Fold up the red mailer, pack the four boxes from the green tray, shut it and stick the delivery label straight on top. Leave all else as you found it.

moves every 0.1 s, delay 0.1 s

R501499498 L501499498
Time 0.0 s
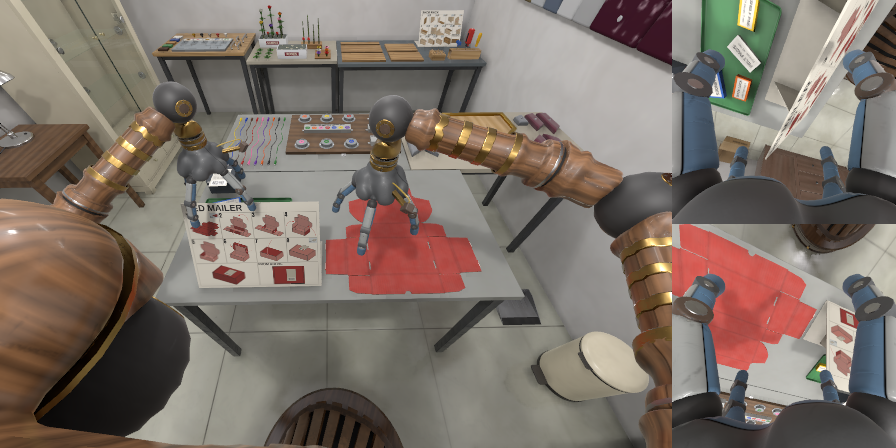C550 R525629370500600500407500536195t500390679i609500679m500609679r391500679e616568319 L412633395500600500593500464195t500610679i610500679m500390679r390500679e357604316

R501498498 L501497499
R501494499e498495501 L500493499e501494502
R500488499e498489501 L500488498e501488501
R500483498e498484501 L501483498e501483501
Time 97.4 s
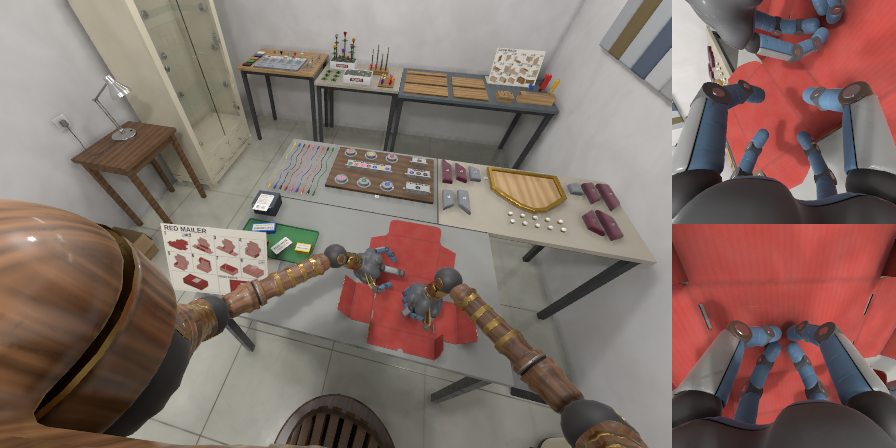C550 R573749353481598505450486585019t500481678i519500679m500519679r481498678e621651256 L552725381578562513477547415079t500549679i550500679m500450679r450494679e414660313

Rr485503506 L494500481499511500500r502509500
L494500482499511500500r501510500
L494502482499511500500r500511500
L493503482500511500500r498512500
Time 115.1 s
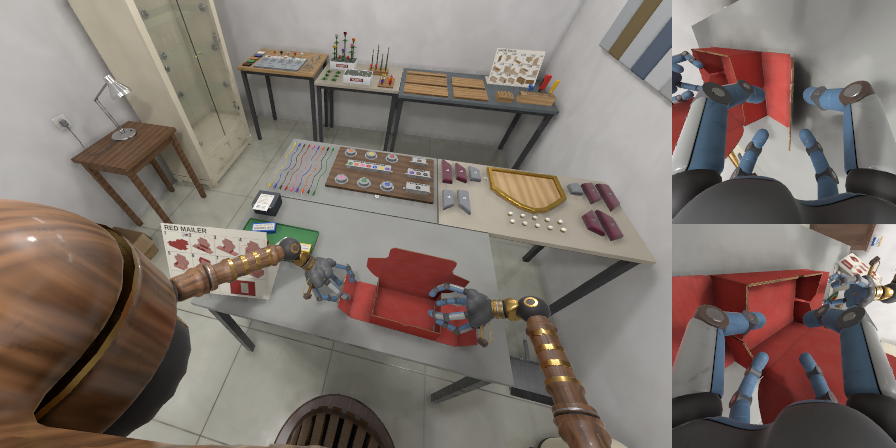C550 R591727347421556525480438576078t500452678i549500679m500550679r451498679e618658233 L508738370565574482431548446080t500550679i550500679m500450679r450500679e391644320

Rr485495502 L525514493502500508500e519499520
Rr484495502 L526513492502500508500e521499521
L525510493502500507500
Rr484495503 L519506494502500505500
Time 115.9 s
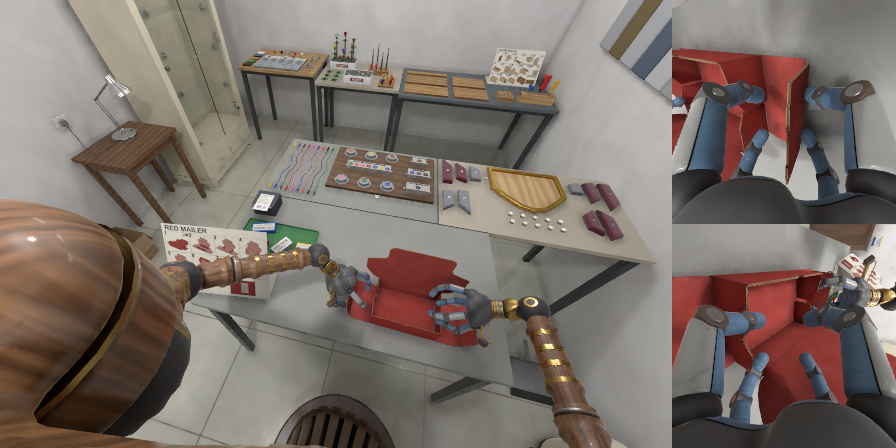C550 R591727347421557525480438576078t500452678i549500679m500550679r451499679e618658233 L521744366553584485424539448081t500551679i550500679m500450679r449501679e401643329

Rr483496502 L508487497501500503500
L510484496501500504500t500497499
L512483495501500504500r503497500
L515482495501500504500t500497499
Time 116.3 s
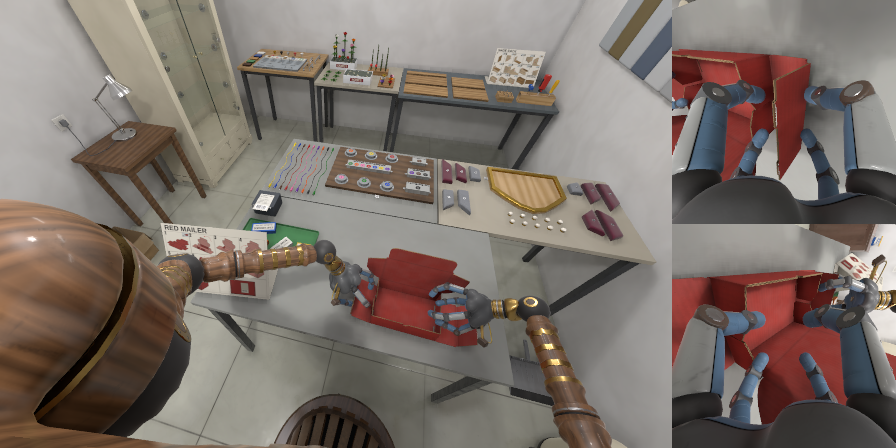C550 R591727347421557525480439577079t500451678i549500679m500550679r450500679e618658234 L524737366546588487421534449081t500551679i550500679m500450679r449501679e402640334

Rt500478503 L518483494501500505500
R498511498r484495502 L521485493501500506500t500497500r503496499e518494517
L523486492501500506500
L524489491501501505500t500497500r503496499
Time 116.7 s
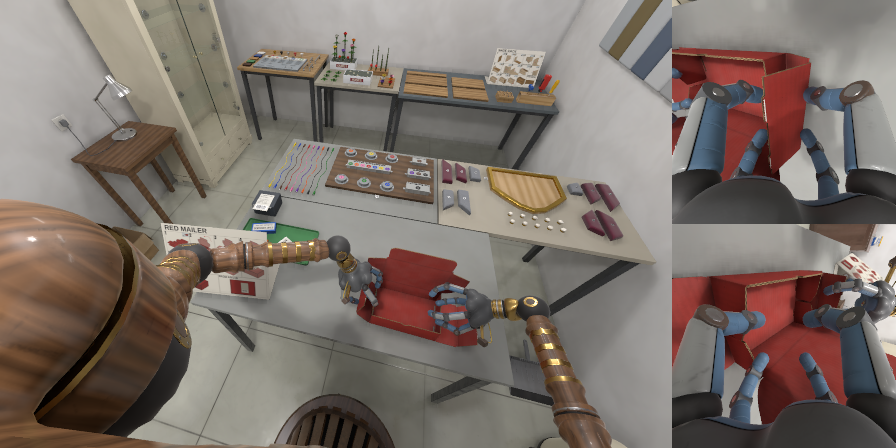C550 R591727347421557525480439576079t500451678i549500679m500550679r451500679e618658234 L531730364538592490419528449079t500549679i550500679m500450679r450500679e409638341

L524491492501501503500
L522494493r503497500
L519497494500500500500
L512499496t500501500r503498500
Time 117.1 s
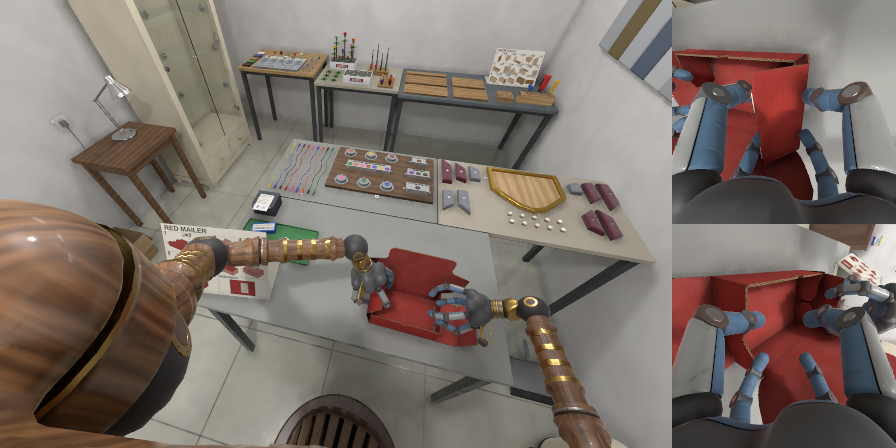C550 R591727347421556525480439577079t500451678i549500679m500550679r451500679e618658234 L539727361534594491417525449077t500547679i550500679m500450679r451499678e417638345

Rt500479503 L504499498500501498500t500502500
L488500502498501493500
L472501507496500488500r502498500e460501480
L463499510495500485500e452500475
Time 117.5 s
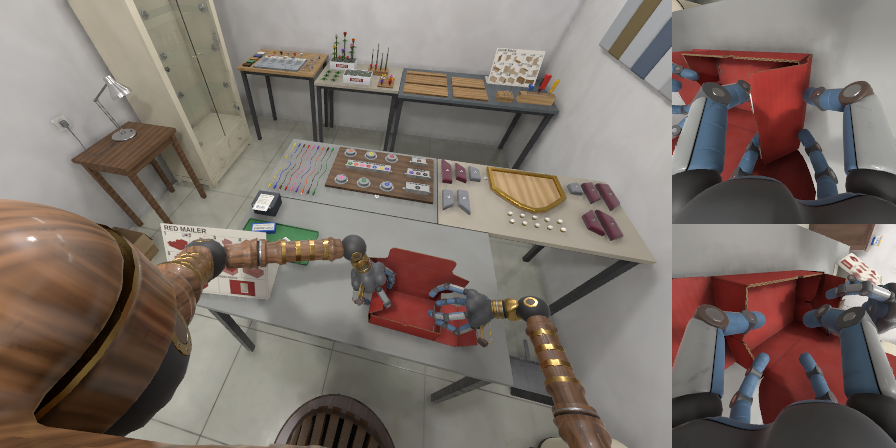C550 R591727347421556525480439577079t500451678i549500679m500550679r451500679e617658233 L535727362542590489420531449079t500549679i550500679m500450679r451498679e408639340

L462497510495500484500r501500500e455500472
Rr483495502 L463497510495500484500r500501500
Rt500479503 L462498510496501484500r499502500
L460501511496501485500r498502500
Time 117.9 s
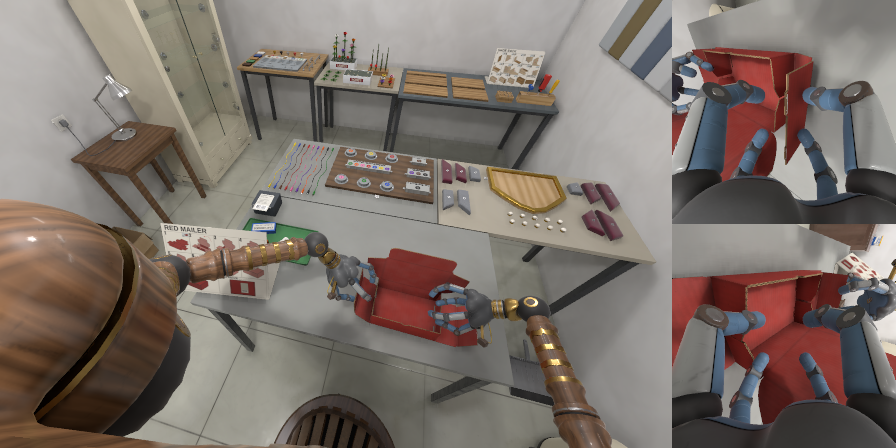C550 R591727347421557525480439577079t500451678i549500679m500550679r451500679e618658234 L519725367562576483429546447079t500549679i550500679m500450679r452499679e391639326

L459503511496500486500
L465504510496500489500
Rr482495503 L474504507497500492500
L486504504499501495500
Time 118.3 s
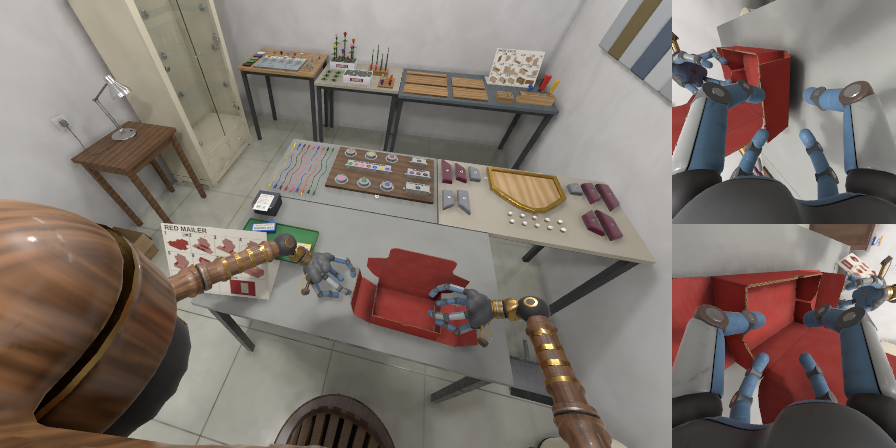C550 R591727347421557525480439576079t500451678i549500679m500550679r451500679e618658234 L504726371575563480438555444079t500549679i550500679m500450679r450500679e386644314

L493502502
Rt500480503
L500500499
L501500499499500500500
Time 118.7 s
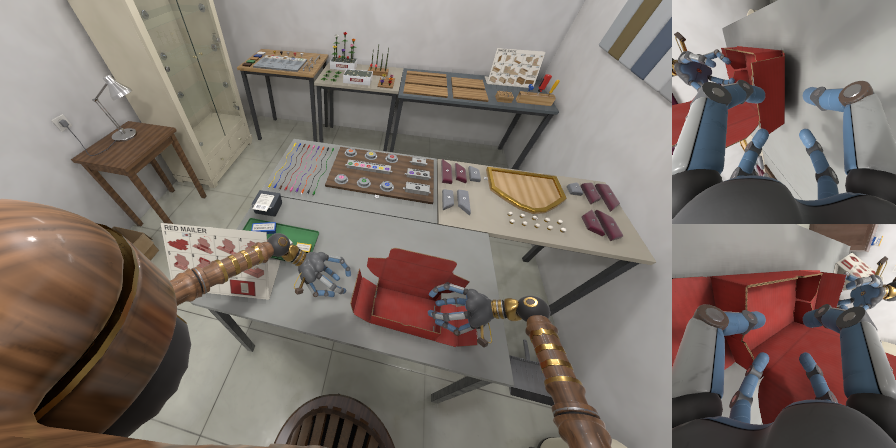C550 R591727347421557525480439577079t500451678i549500679m500550679r451500679e618658234 L502727372576562479439556444079t500549679i550500679m500450679r450500679e386644313

hold
hold
Rr481495502 Lt500488501i494500502m500493500r507500501
Lt500492503r506500502
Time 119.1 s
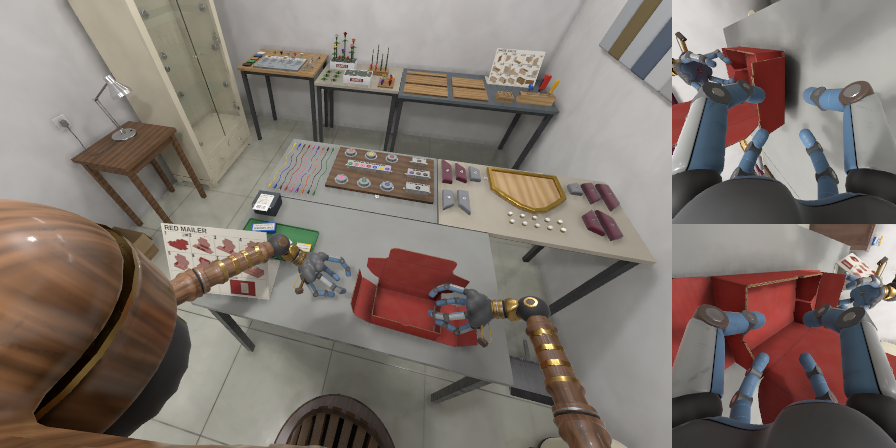C550 R591727347421557525480439576079t500451678i549500679m500550679r451500679e618658234 L502727372576561478439556444078t500547679i549500679m500449679r451500679e386644313

Lt500492503i488500497m500494500r506500502
Lt500492502i486500496r506500501
Lt500491501i487500495r507500500
Lt500489500i487500495r508500500
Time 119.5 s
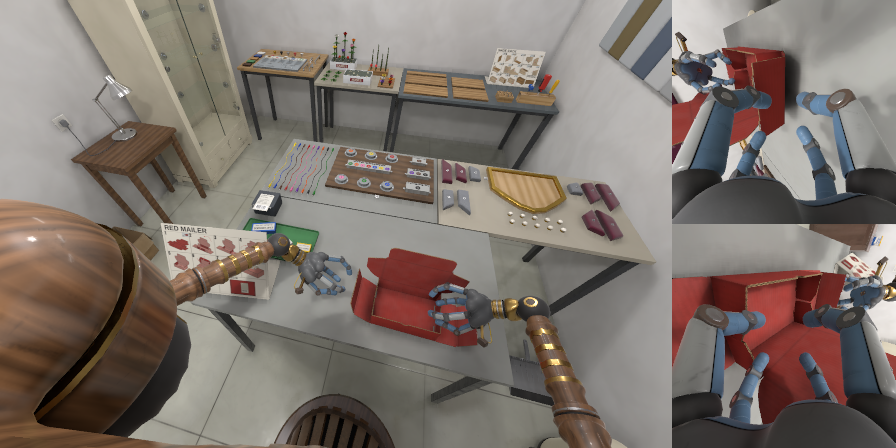C550 R591727347421557525480439576079t500451678i549500679m500550679r451500679e618658234 L502727372576561478439556444072t500535682i534500676m500443679r459500681e386644313

Lt500487498i487500494r509500499
Lt500486496i488500494r510500498
Lt500490497i488500493r509500498
Li488500493
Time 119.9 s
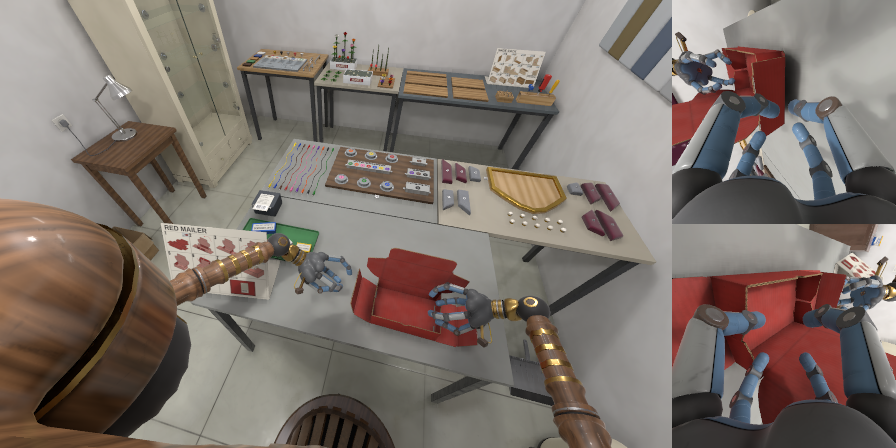C550 R591727347421557525480439576079t500451678i549500679m500550679r451500679e618658234 L502727372576561478439556444056t500519679i519500669m500443679r470500680e386644313

Rt500481503 Li489500492
Rr480495502 Li489500492
L501501499501500500500i490500492
L501505497502501499500i490500491e501501500
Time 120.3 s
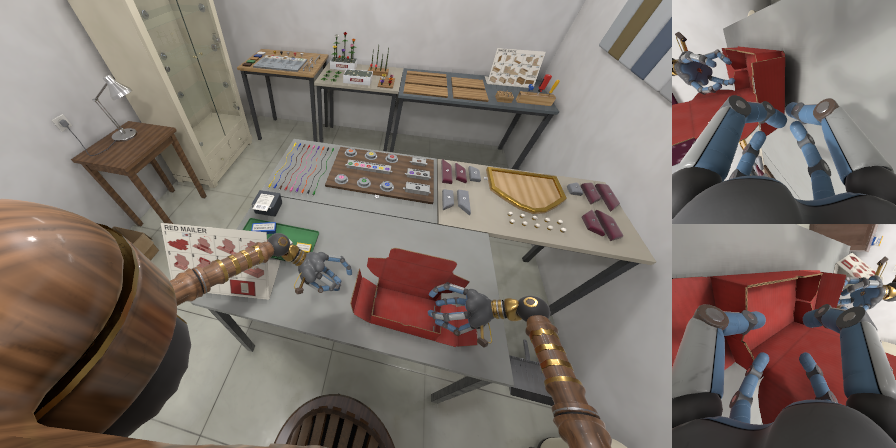C550 R591727347421557525480439576079t500451678i549500679m500550679r451500679e618658234 L502727372576561479439556444054t500517679i505500659m500443679r473500679e386645313

L501510495504503498500i490500491
L502513494505504498500i491500491
L502514494505504497500i491500490
L502514495505504497500i492500490
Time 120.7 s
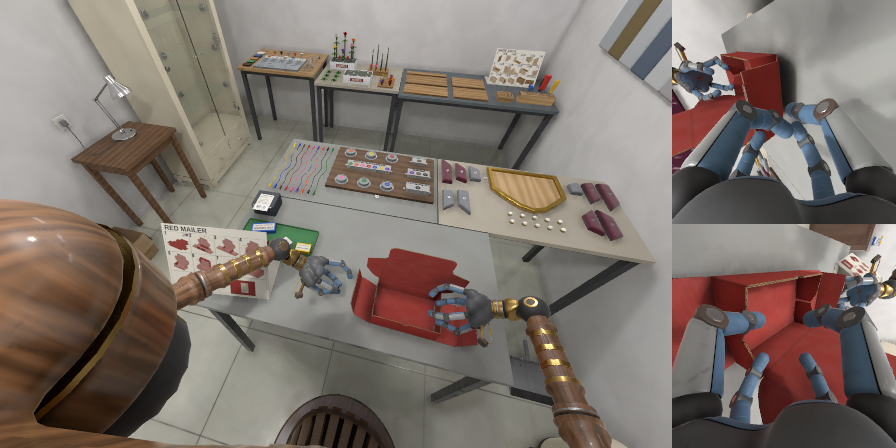C550 R591727347421557525480439576078t500451678i549500679m500550679r451500679e618658234 L503731370577560479438561450054t500517679i495500650m500443679r473500679e387646312

L502513494505504498500i492500490
L501513494505505498500i493500490
L502514494505505497500i493500489
L502514494505504497500i494500489
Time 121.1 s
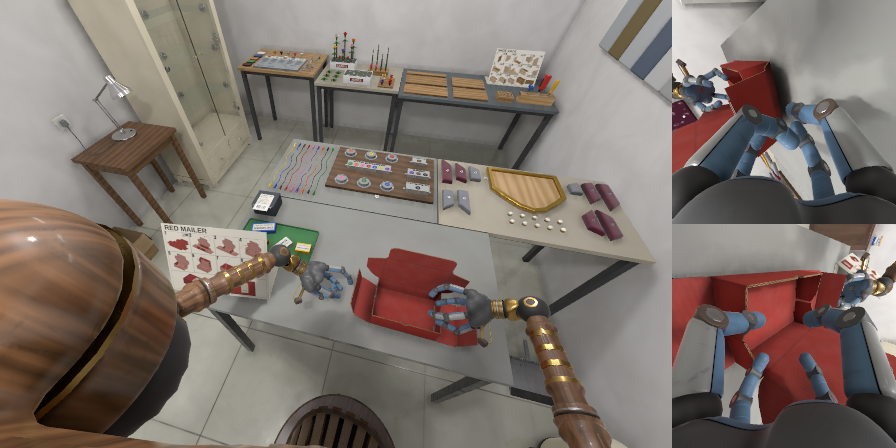C550 R591727347421557525480439576078t500451678i549500679m500550679r451500679e618658234 L503738367578558477438568461054t500517679i485500635m500443679r473500679e392651309

Rr479495503 L504512494505503498500i494500489
L514509493i495500489
L524506492i495500489e511504505
Rt500481504 L528501491500500500500i496500490e511503506
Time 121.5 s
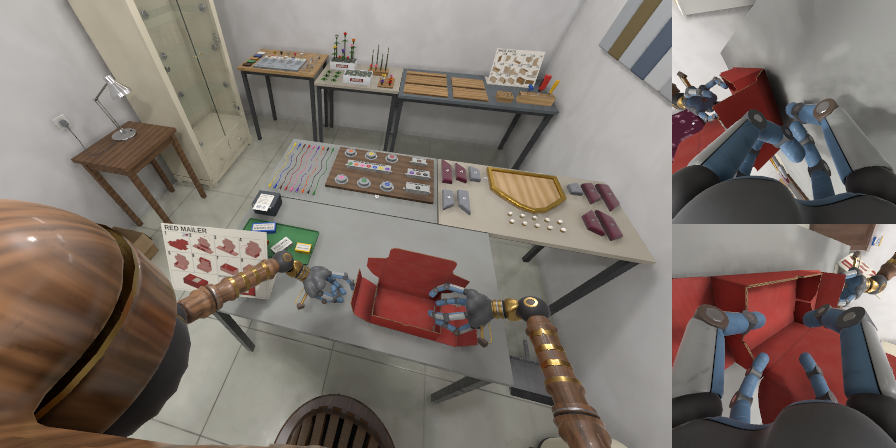C550 R591727347421557525480439576078t500451678i549500679m500550679r451500679e618658234 L509743365579557478439571465054t500517679i478500622m500443679r473500679e396654308

L526497492500500499500i496500491m500499500e510504503
L524494492e508504502
L524492493500500499500m500498500e507503503
Rt500481503 L524490493
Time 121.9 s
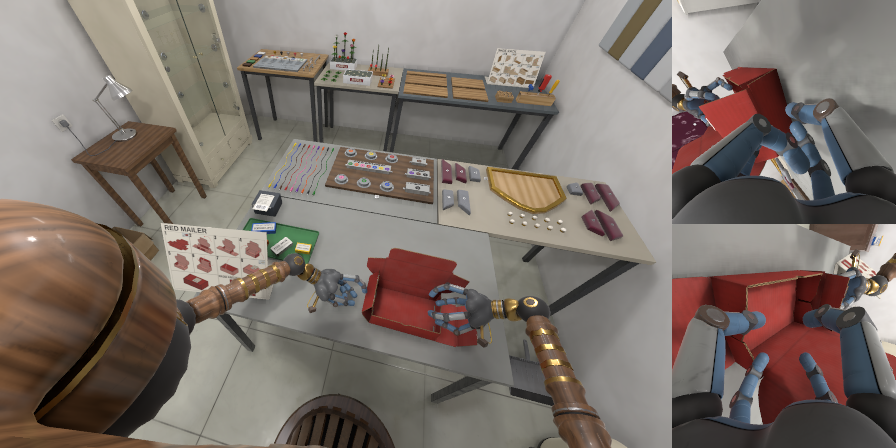C550 R591727347421557525480439576078t500452679i549500679m500550679r451500679e618658234 L520740361580556477440572465055t500517679i474500614m500443679r473500679e400655309

L522489493500500501500m500498501
L523490493501500505500
Rr479494502 L523492493503500510500
L520495494504500514500m500500501
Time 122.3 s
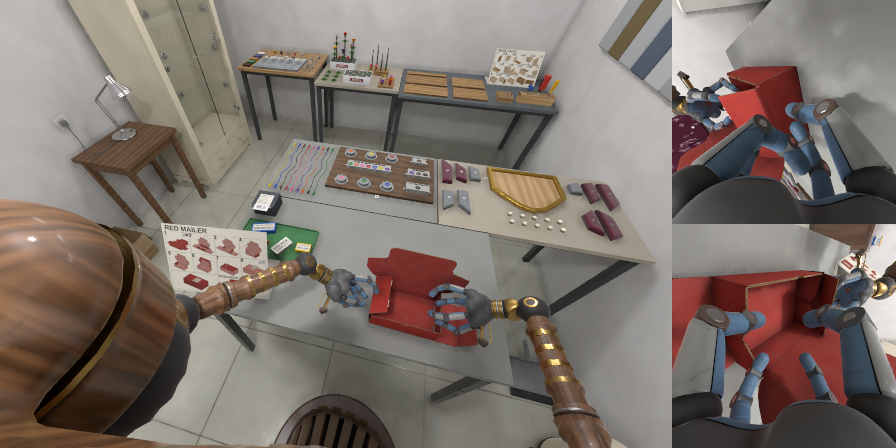C550 R591727347421557525480439576078t500451679i549500679m500550679r450500679e618658234 L529736359575562478435568467056t500517679i474500613m500441679r473500679e401653314

L516498495505500517500m501501500
L513500496505500518500m501503500e510482537
L510501497505500517500m501504499e515485533
L508503497505500517500m500505498r499498500
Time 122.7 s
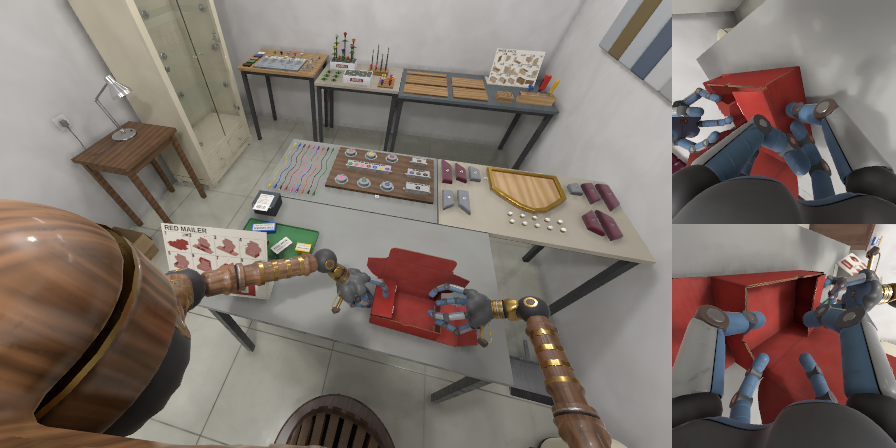C550 R591727347421557525480439576079t500451679i549500679m500550679r450501679e618658234 L534737357557581484419551471055t500517679i474500613m501443679r473502679e404646329

L506504497505500517500m499505498r498496500
L506504497504500516500m499503499r498495501
Rt500482502 L505504498504500515500m499500500r498493501
Rr480493502 L503504499503500511500m499497502r498492501
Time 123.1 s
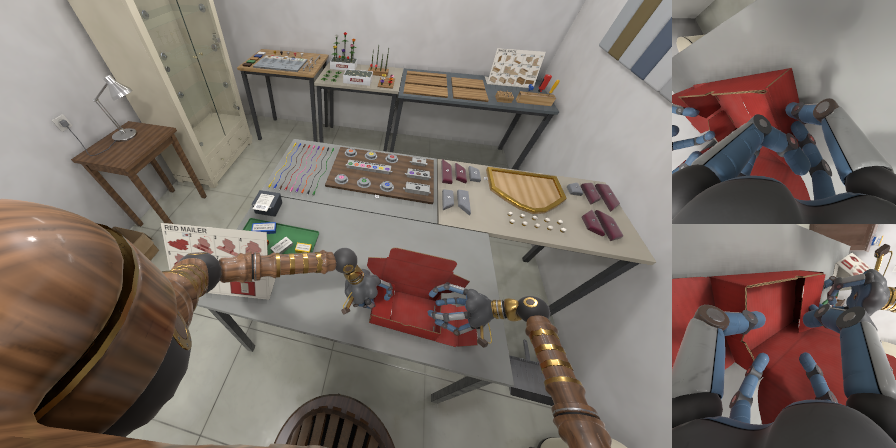C550 R591727347421557525480439576079t500451679i549500679m500550679r450501679e618658234 L535738357536593490409533474052t500517679i474500613m500446678r472501679e414643338

L502503499501500506500
hold
hold
Rr480492502 L501502500499497502500
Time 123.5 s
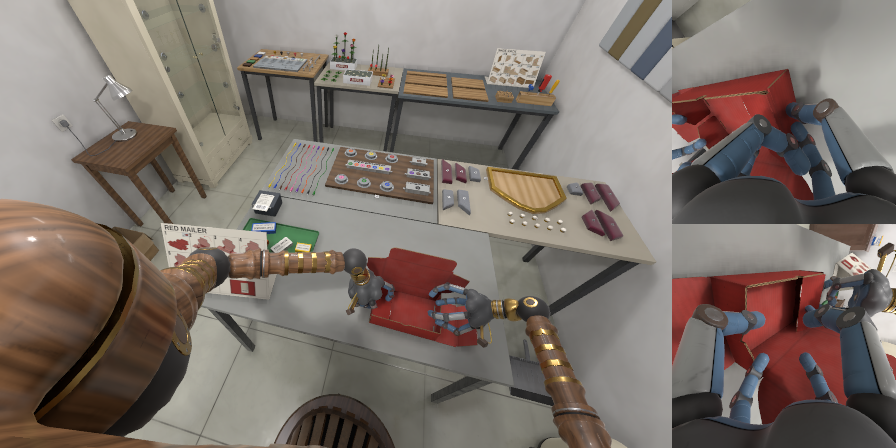C550 R591727347421557525480439576079t500451678i549500679m500550679r450501679e618658234 L536739357532595492408529474055t500517679i474500613m500442679r471500679e416643339

L501503500498493504500
Rr481492502 L501503500498492504500
Rt500483503 L501502500497491504500
L501503501497487505500m498501499r503504499
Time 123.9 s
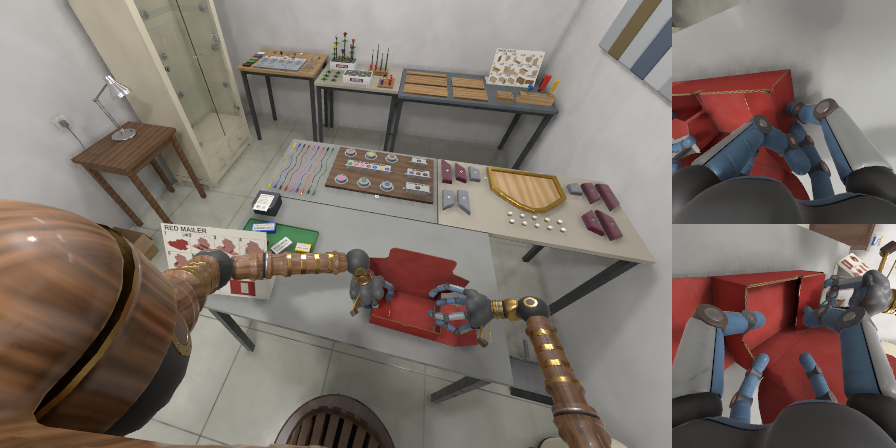C550 R591727347421557525480439576079t500451678i549500679m500550679r450501679e618658234 L536739357527596493410523462056t500518679i474500613m501442680r471496679e419645338

Rt500483504 L500504501496484506500m497502499r505507499
L499503501496483504500t500498499m495503498
Rr481491503 L498504501496482502500m494504498r501501500e503508491
Rr481491502 L498503502495482502500t500496498m493505498r499498500e502508491
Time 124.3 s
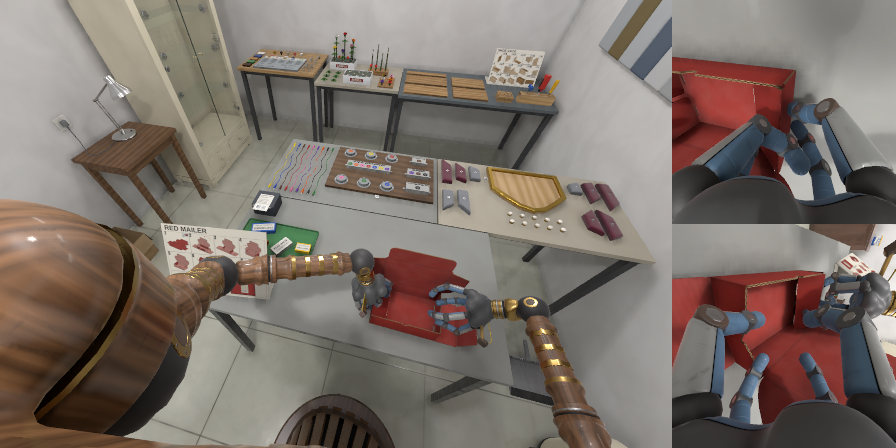C550 R591727347421557525480439576079t500451679i549500679m500550679r450501679e618658234 L535740358524597494421516441056t500518679i474500613m501442678r475503679e421648335

L498503502495483502500m492505499
Rr482491502 L498503502496485501500
L499503502497486501500
Rt500484503 L498504502497486501500t500499500m499498501r499499500
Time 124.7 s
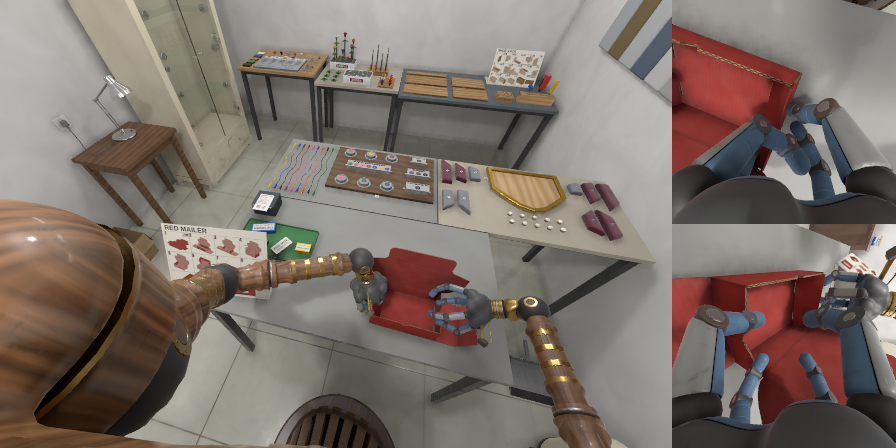C550 R591727347421557525480439576079t500451679i549500679m500550679r450501679e618658234 L535740359523597493435510424054t500518679i474500613m503444678r474501679e422651331

L498505502497487501500m495497502
Rr483490502 L499507501498491500500t500498500m490497502
L500509501t500497499m490497502
L500512501499497501500t500496499m490497502
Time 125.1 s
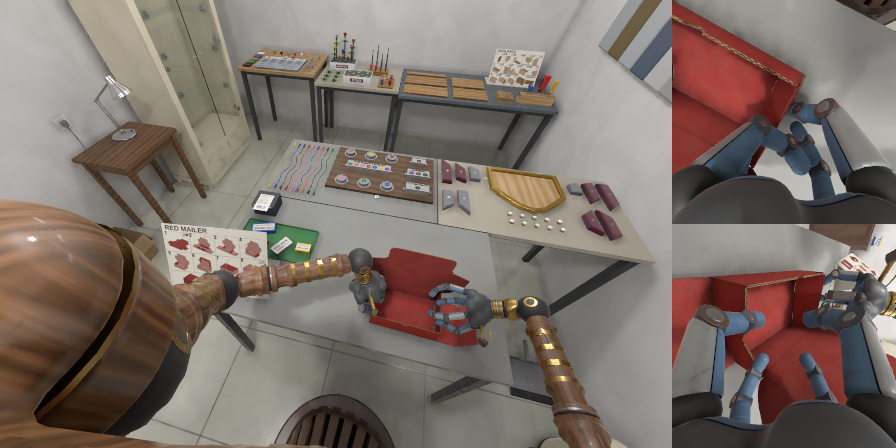C550 R591727348421556525480438576079t500451679i549500679m500550679r449501679e618658234 L535741359524597494443509418055t500518679i474500613m510444678r473500679e422653329

L501513501499498503500t500495499m490496502
L501512500500498505500
Rr484490502 L501511499501497507500
L501510499501497508500
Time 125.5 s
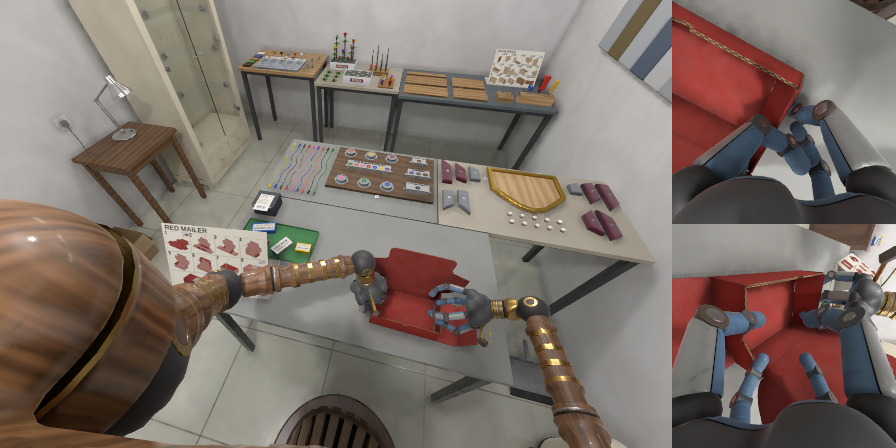C550 R591727348421557525480439576079t500451679i549500679m500550679r450501679e618658234 L535743359518598496443507418056t500515679i474500613m512439679r473500679e426653330

L502509499500497509500
Rt500484502r484489502 L502509499501497510500t500504500i501500503m490506500
L502509499501498510500t500506499i502499506m490509498e523497510
R497509499 L502510499501498511500t500507499i504498510m490512498e525496510
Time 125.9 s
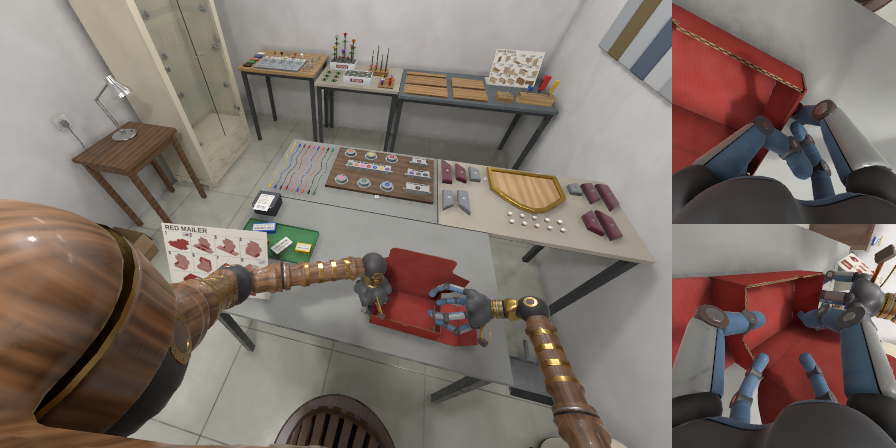C550 R591727348421557525480438576079t500451678i549500679m500550679r450501679e618658235 L535743360506600500443504418056t500517678i472501608m511441678r473500679e433652334

R496506499t500485503r485489502 L501509498501498511500t500506500i504496511m490512498e525497508
R496503498 L501505497500501508500t500503503i504496512m490510500
R495500498 L500502497499504505500t500497502m490508500
R495498498t500489502 L499500497499504503500
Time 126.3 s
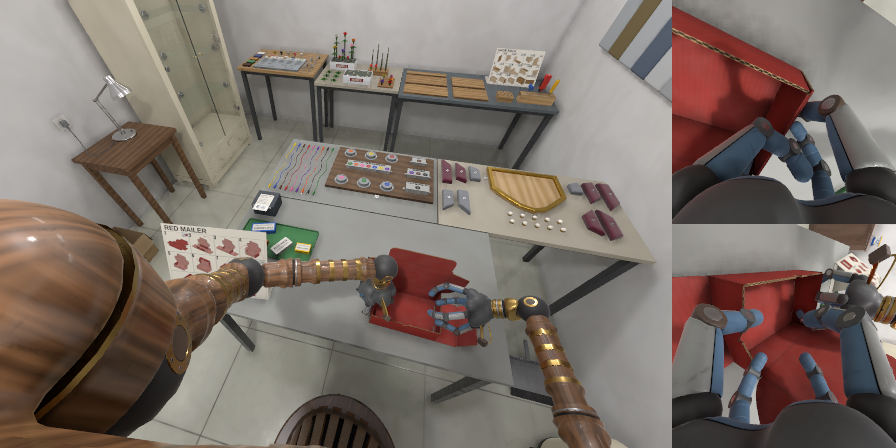C550 R590725347421556525480438576086t500443680i549500679m500550679r447496680e617659233 L535743359497600502440500420056t500522680i472499609m504446679r473500679e438650337

R496498498t500497500i499500500m500499500r495498500 L498500496499503502500t500494499i503501507m495496501
R497499499t500511497i493500498m500493498r510503497 L498501497499501502500t500491497i504503508m493493500
Rt500520495i485500495m500485495r521505494 L498502497500498503500t500488495i504504508m491490500
Rt500523493i477500491m500477491r530504490 L498503498500493502500t500487493i504505508m490491499
